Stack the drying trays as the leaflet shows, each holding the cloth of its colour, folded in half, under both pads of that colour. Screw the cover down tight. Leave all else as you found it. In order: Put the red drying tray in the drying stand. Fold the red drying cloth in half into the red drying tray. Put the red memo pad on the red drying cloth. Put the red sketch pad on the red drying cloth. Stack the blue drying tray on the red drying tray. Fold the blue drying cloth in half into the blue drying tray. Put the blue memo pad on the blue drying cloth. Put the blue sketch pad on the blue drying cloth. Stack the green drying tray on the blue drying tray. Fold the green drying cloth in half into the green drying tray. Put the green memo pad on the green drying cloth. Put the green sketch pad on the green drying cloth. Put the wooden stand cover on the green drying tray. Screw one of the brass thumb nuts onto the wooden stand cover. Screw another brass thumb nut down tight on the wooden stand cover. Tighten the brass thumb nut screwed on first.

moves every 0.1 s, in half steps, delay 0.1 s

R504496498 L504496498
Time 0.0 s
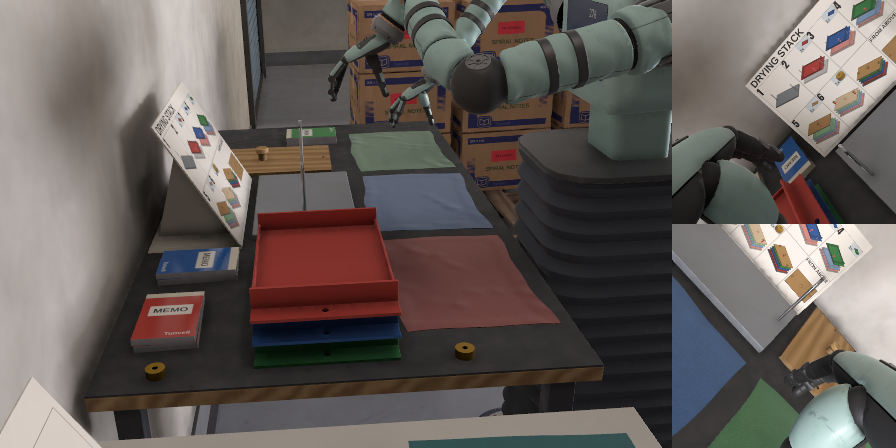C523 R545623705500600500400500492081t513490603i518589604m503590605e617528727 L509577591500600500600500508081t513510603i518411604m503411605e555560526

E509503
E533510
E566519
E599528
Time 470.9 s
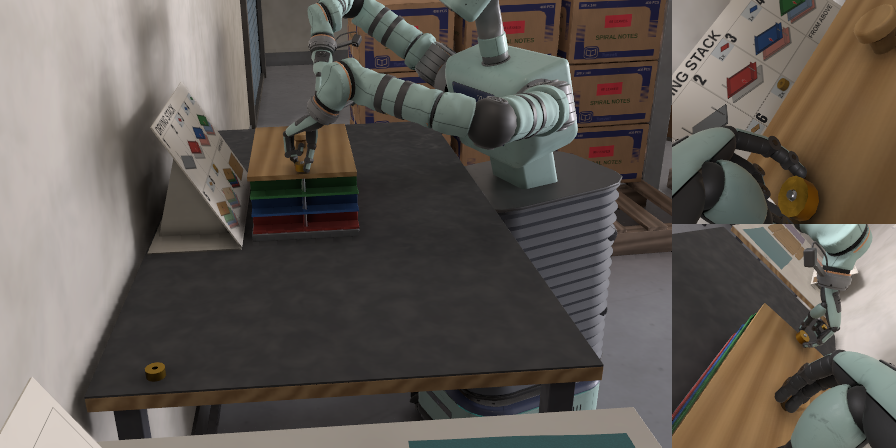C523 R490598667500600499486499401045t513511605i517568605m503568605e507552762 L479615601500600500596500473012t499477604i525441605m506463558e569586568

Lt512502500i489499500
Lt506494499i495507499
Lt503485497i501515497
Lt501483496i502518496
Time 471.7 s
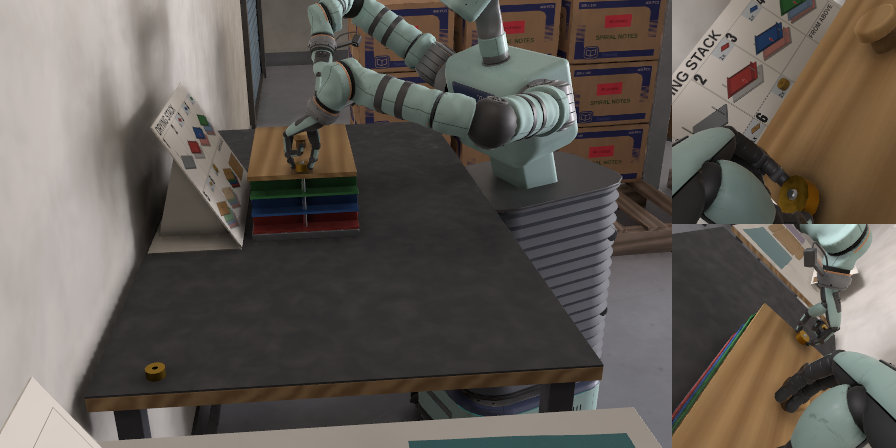C523 R490598667500600499486499401045t513511605i517568605m503568605e507552762 L479615601500600500596500473012t510477604i513442605m506463559e569586568

Lt498483496i504517495
Lt499482496i503518495
Lt501481497i502518495
Li500519495
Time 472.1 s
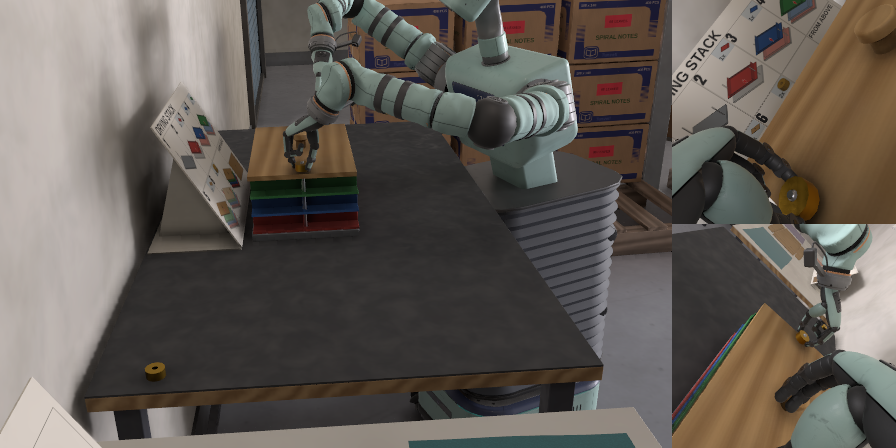C523 R490598667500600499486499401045t513511605i517568605m503568605e507552762 L479615601500600500596500473008t503474604i521443606m506463559e569586568

Lt504483498
Lt497501501i503503500
Lt496505500i503500499
Li502498499
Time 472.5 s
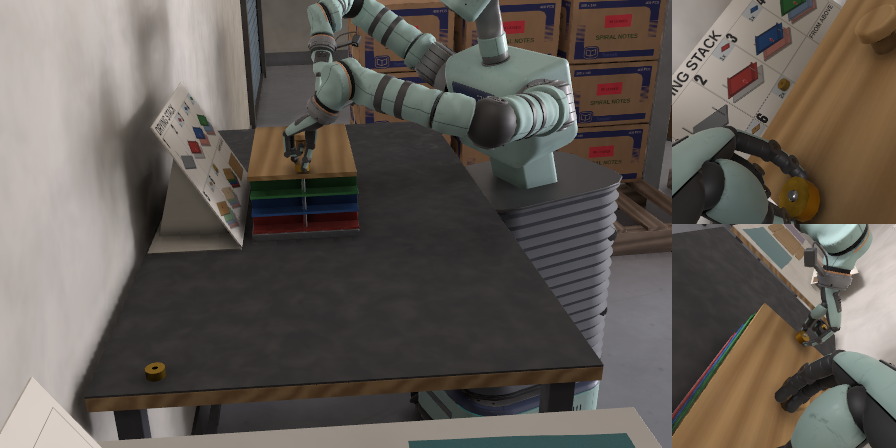C523 R490598667500600499486499401045t513511605i517568605m503568605e507552762 L479615601500600500596500473003t497470604i528446606m506463559e569586568

Lt503507500i497496499
Lt510509500i490493500
Lt515508500i485493500
Lt514504500i487497500
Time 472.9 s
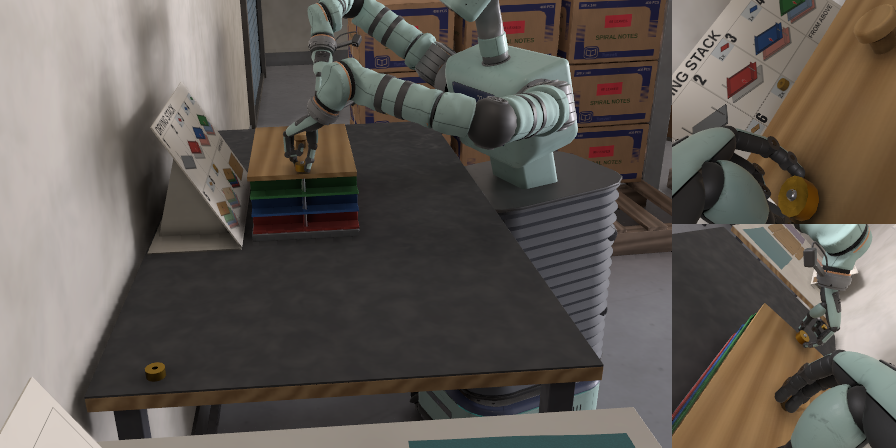C523 R490598667500600499486499401045t513511605i517568605m503568605e507552762 L479615601500600500596500473014t503478604i522440605m506463559e569586568

Lt508497499i493504499
Lt504489498i499512498
Lt502483496i502517497
Lt498484496i503516496
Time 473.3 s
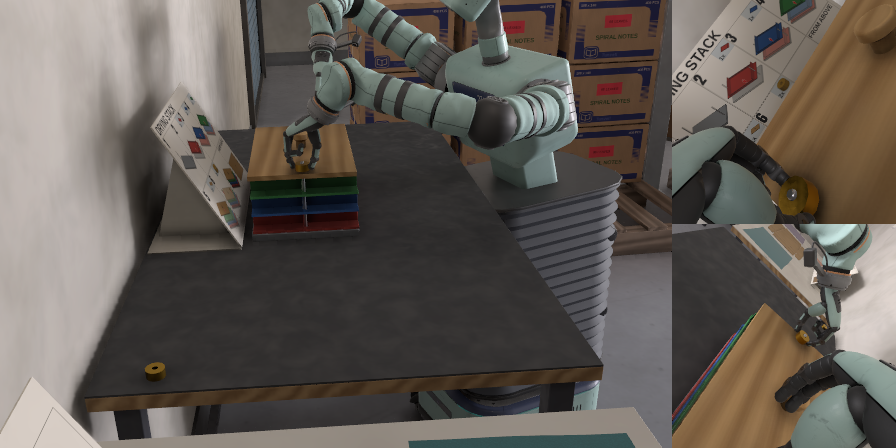C523 R490598667500600499486499401045t513511605i517568605m503568605e507552762 L479615601500600500596500473013t513478604i512442605m506463559e569586568

Lt497485496
Lt497484496i503516496
Lt498483496i503517495
Lt498482496i503517495
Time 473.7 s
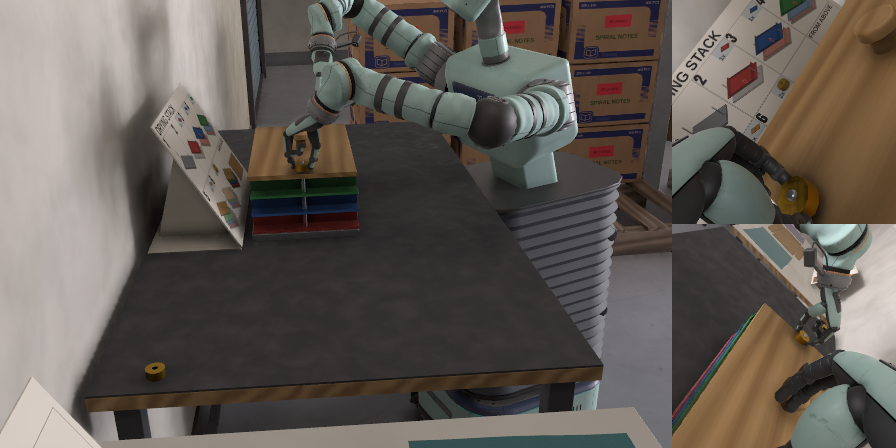C523 R490598667500600499486499401045t513511605i517568605m503568605e507552762 L479615601500600500596500473012t509477604i515442605m506463559e569586568

Lt499482496i503517495
Lt500481496i502518495
Lt502481497
Li498518495
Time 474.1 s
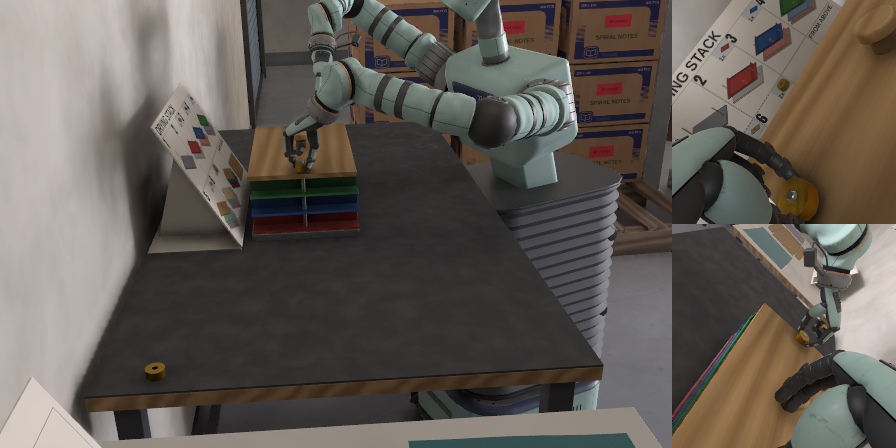C523 R490598667500600499486499401045t513511605i517568605m503568605e507552762 L479615601500600500596500473007t503473604i522444606m506463559e569586568

Lt496498500i503504500
Lt495501500i504501500
Lt495503500i504500499
Lt499505500i500497499
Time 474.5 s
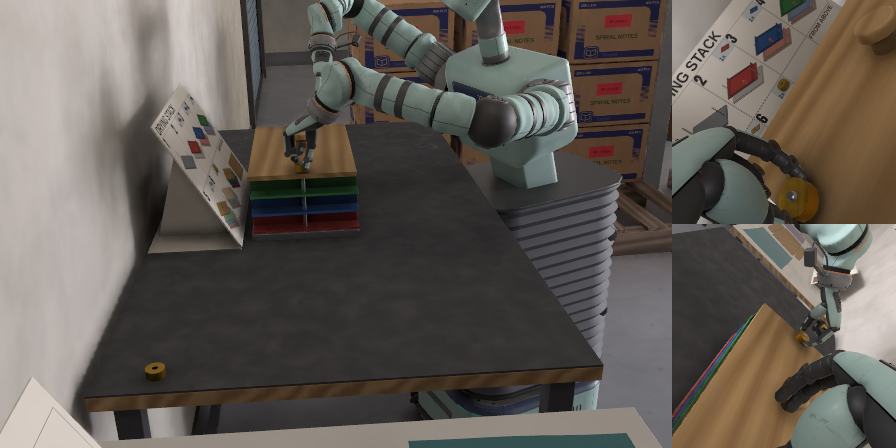C523 R490598667500600499486499401045t513511605i517568605m503568605e507552762 L479615601500600500596500473006t497472604i527446606m506463559e569586568

Lt507507500i493494500
Lt514508500i487493500
Lt516506500i486495500
Lt511501499i491501499
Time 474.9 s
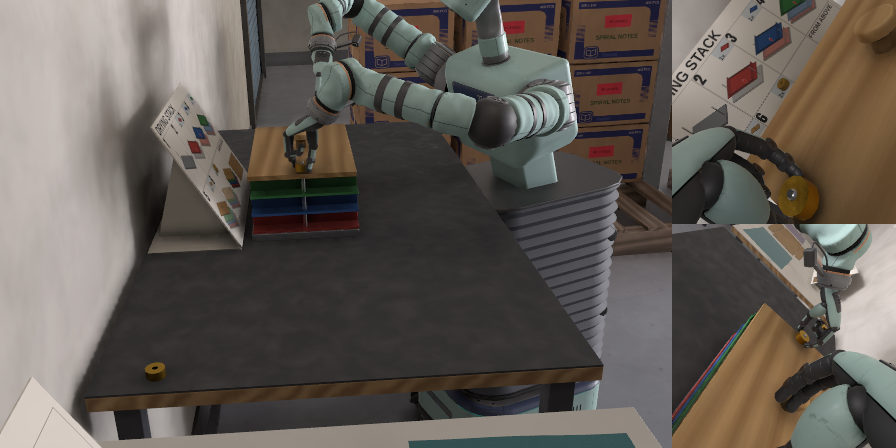C523 R490598667500600499486499401045t513511605i517568605m503568605e507552762 L479615601500600500596500473016t506480605i519439606m506463559e569586568

Lt505492498i496509499
Lt502485496i501516497
Lt501483496i502517496
Lt497485496
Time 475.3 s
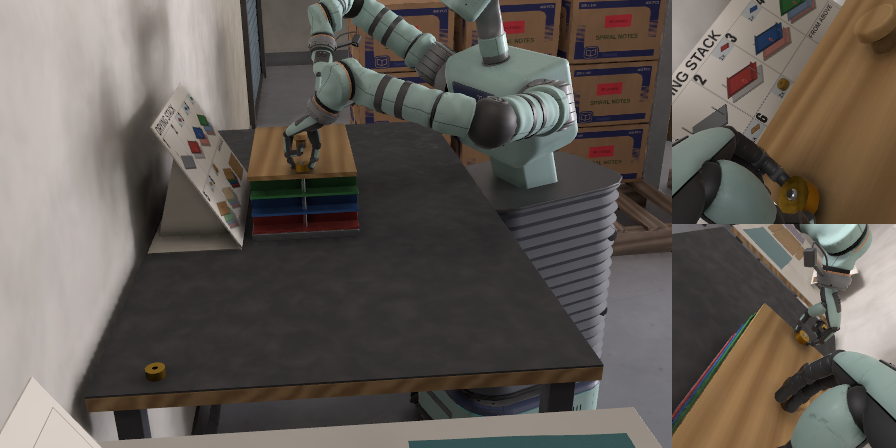C523 R490598667500600499486499401045t513511605i517568605m503568605e507552762 L479615601500600500596500473012t514477604i513442605m506463559e569586568

Li503516496
Lt497484496
L502498500t497483496i504517495
Lt497482496i504517495
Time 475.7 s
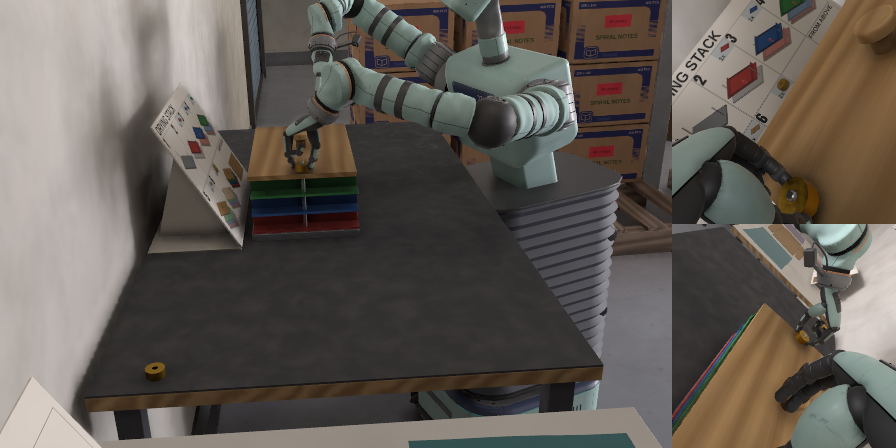C523 R490598667500600499486499401045t513511605i517568605m503568605e507552762 L479615601500600500596500473012t509477604i515442606m506463559e569586568

Lt498481496i503518495
Lt500481497i502518495
Lt502481497i500519495
hold
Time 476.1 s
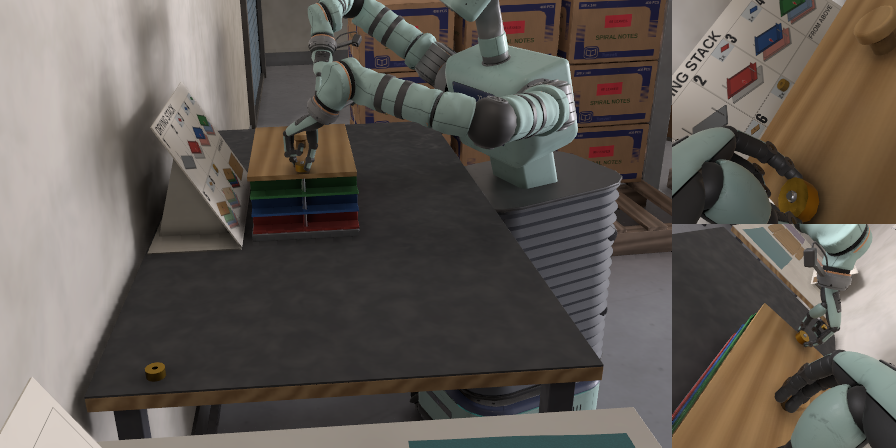C523 R490598667500600499486499401045t513511605i517568605m503568605e507552762 L479615601500600500596500473005t501472604i524446606m506463559e569586568

Lt496500500i503502500
Lt495504500i503499499
Lt497505500i501497499
Lt503507500i496494500
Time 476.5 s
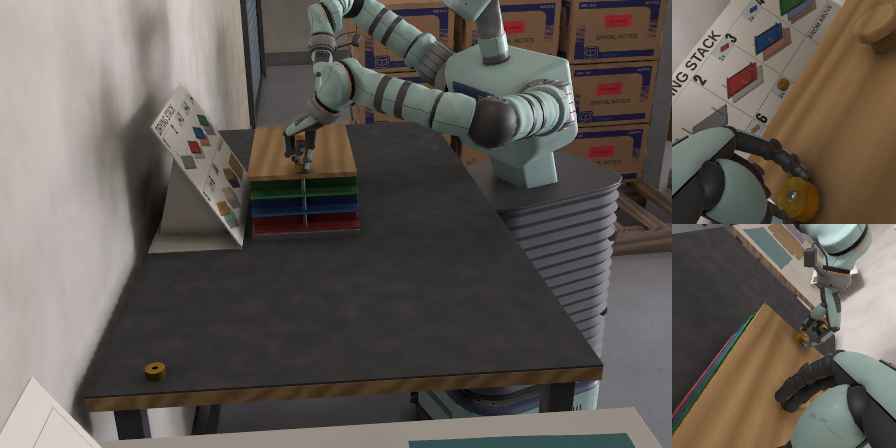C523 R490598667500600499486499401045t513511605i517568605m503568605e507552762 L479615601500600500596499473007t496473604i529445605m506463559e569586568

Lt511508500i489493500
Lt516507500i485494500
Lt513503500i488498500
Lt507496498i494505499
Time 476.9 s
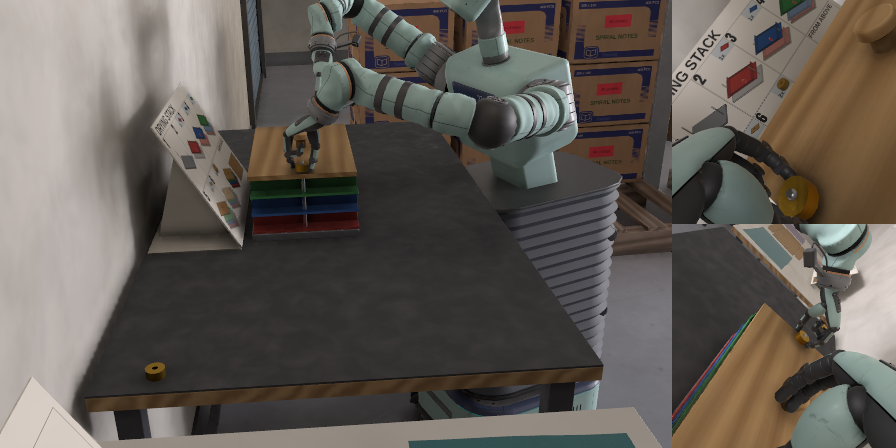C523 R490598667500600499486499401045t513511605i517568605m503568605e507552762 L479615601500600500596500473018t511481605i514438605m506463559e569586568

Lt503487497i500514498
Lt501483496i502518496
Lt497485496
Li502516495
Lt497485496i503517495
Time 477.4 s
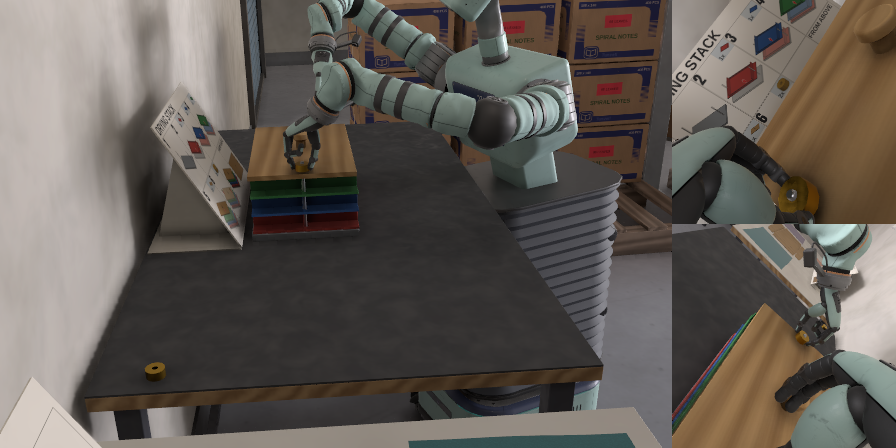C523 R490598667500600499486499401045t513511605i517568605m503568605e507552762 L479615601500600500596500473012t512477604i512442605m506463559e569586568

Lt497484496i504517495
Lt497482496i505517495
Lt498481496i504518495
Li502519495
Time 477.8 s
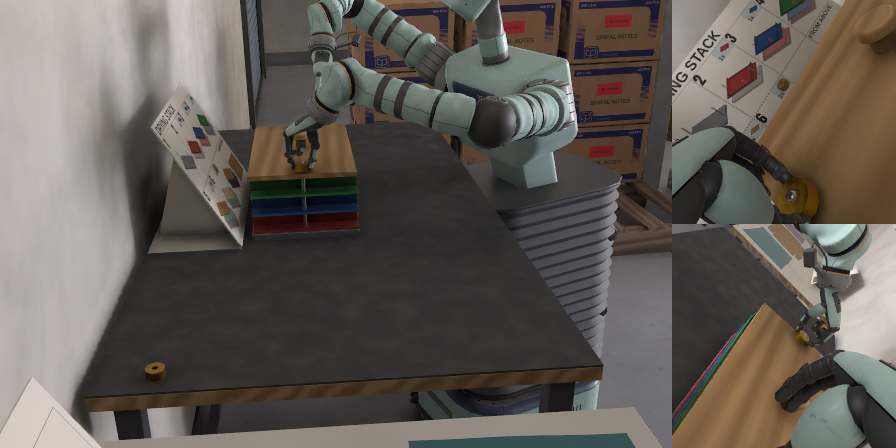C523 R490598667500600499486499401045t513511605i517568605m503568605e507552762 L479615601500600500596500473011t507476604i518442606m506463559e569586568

Lt501481497i500519495
Li498519495
Lt495498500i503504499
Lt494501499i504501499
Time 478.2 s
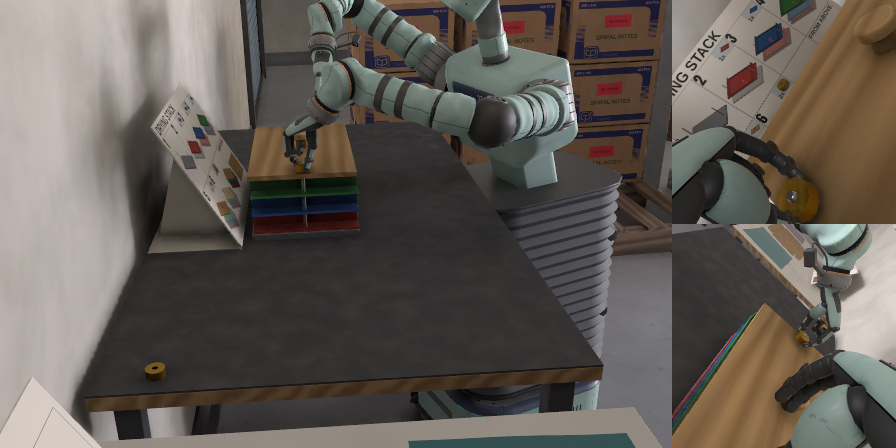C523 R490598667500600499486499401045t513511605i517568605m503568605e507552762 L479615601500600500596500473005t501472605i525445606m506463559e569586568

Lt495503500i504500499
Lt500506500i499497500
Lt508508500i491494500
Lt515507500i486493500
